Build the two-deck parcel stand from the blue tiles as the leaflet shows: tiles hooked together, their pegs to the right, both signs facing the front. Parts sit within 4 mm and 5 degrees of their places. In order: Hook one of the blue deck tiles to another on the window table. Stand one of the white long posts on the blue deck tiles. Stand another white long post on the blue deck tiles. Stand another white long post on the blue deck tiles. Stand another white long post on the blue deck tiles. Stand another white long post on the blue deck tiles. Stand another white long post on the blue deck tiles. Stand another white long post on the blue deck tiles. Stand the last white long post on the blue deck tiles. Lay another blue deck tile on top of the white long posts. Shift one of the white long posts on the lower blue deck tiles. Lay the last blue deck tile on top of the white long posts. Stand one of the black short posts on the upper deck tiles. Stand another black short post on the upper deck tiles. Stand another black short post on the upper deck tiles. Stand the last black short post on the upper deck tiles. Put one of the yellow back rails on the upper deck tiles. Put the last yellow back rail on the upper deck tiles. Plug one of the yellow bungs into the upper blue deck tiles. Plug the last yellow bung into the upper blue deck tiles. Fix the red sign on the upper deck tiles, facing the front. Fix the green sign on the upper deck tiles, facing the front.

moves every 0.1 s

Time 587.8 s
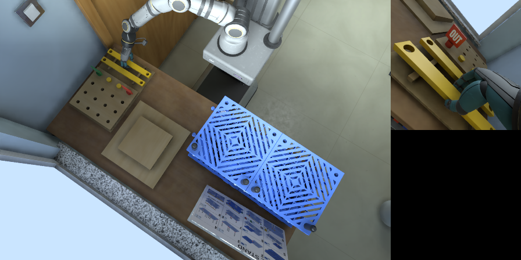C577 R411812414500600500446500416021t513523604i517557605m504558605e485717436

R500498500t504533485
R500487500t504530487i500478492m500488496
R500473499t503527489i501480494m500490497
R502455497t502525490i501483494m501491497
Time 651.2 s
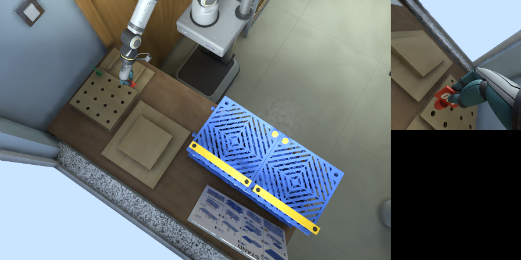C577 R425769369500600499446499416000t511534604i518544605m503547606e480685446

R558470484499501501500
R559472484
R560472484
R560473484499501500500
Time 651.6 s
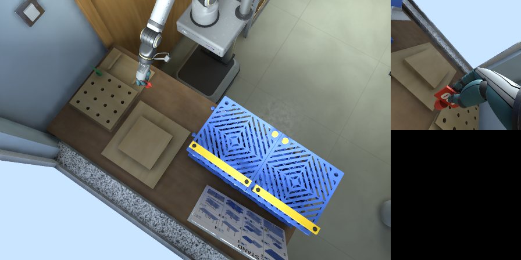C577 R448758363498600498445497416000t511534604i518544605m503547606e495679448

R560473484
R560473484
R559472485499500500500t510535478
R559473485
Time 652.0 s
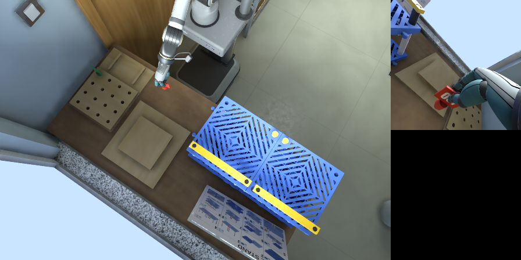C577 R469748358498600497445496417000t511534604i518544605m503547606e505676452

R560474484499501500500
R561477483499501500500
R562480483499501501500
R563484483
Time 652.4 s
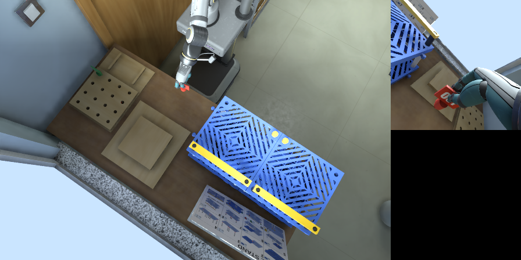C577 R491741352497600496444494418000t512534604i518544605m503546606e509676454

R564488483
R564493483499501500500
R564496483
R564499483e501508472
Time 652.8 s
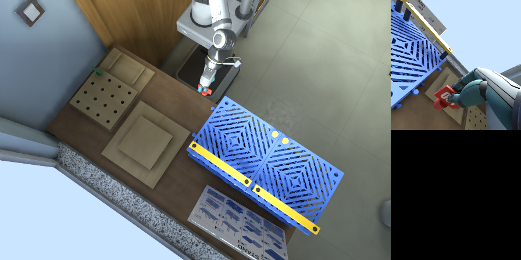C577 R513738347496600495443494418000t512534604i518544605m503546606e510677448

R563500484499500500500e502510469
R556504485
R546509488499500500500
R530518492499500500500
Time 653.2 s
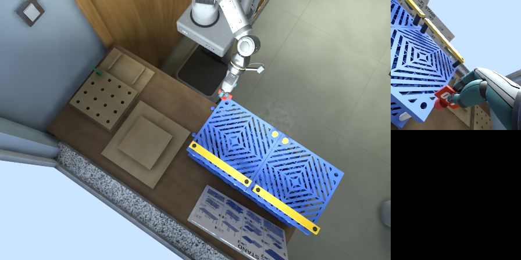C577 R533740342496600494443493418000t512534604i518544605m503546606e512681438

R515523497
R505518499499500500500
R500509500
hold
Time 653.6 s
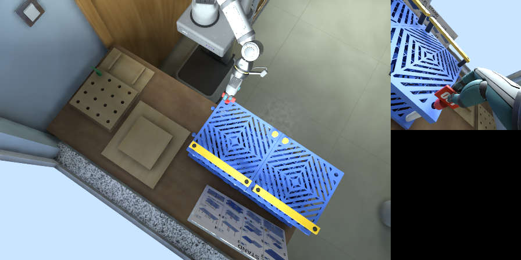C577 R535746341495600493443492418000t512534604i518544605m503546606e513682434

hold
hold
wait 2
R498499501t510536477i497476486m502485491
hold
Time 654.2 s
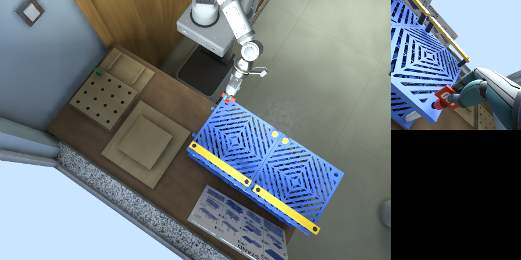C577 R535746341495600493443492418000t512534604i518544605m502546605e513682434

hold
R498499500
Ri498475485m502488493
hold
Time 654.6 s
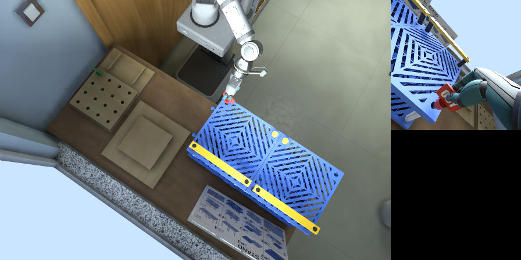C577 R535746341496600493443492418000t515534604i518545606m504543604e513682435

hold
R498501500500495499500t505535478i498474485m499490494
R498502500499491497500
R497503500499487496500
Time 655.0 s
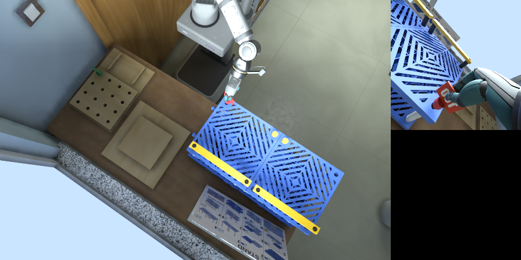C577 R535746341498600493448492415000t517534604i518545606m507543604e512682435

R497502500498487495500
R497502500499490497500
R498501500499495498500t502535477i498473484
R499505501
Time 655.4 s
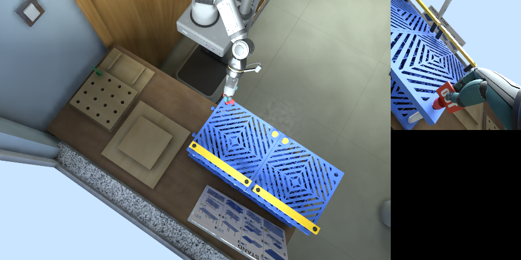C577 R535747341502600491457493410000t517534604i518545606m507543604e511680438

R499509500
R499509501
Rt501535478
hold
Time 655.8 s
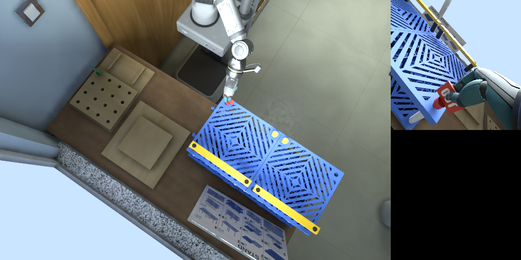C577 R535748341502600491457492410000t517534604i517546606m507543604e511680438

hold
R499500500
R499495500
R499491501500500500500
R498488501
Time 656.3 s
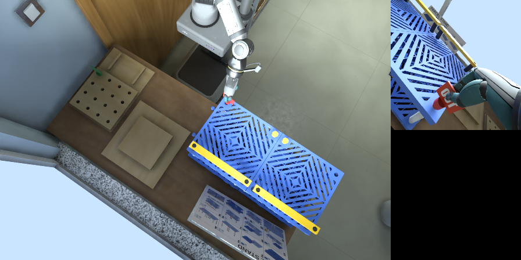C577 R535747341502600491457493410000t517534604i517546606m507543604e511680439

hold
hold
Rt500535478i498473484
hold
